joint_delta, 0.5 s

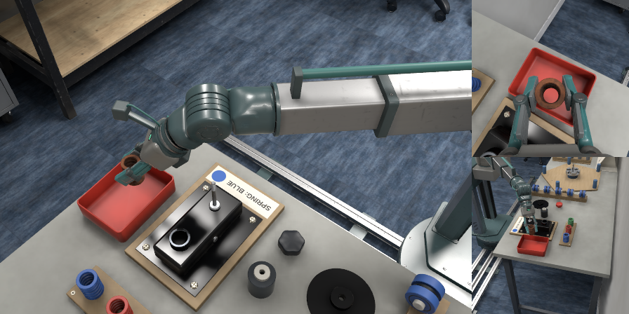R joints 48 90 139 139 -11 -47 -164, 628 -680 122, 35 -59 -72, -86 -51 0, 34. Torso joints 558. Camera 902 -216 782, -49 -38 -78, -61 79 0

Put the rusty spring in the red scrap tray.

R507479514514499521501488
